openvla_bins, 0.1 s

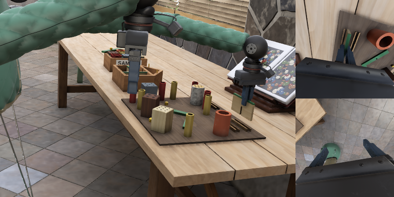R -33 -40 897, -9 95 30, -1 30 -95, 110. L 371 14 1457, -8 95 30, -94 3 -35, 7. Camera 1310, 9 -95 -30

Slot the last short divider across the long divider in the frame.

128 128 128 128 128 128 255 120 112 134 128 120 126 0
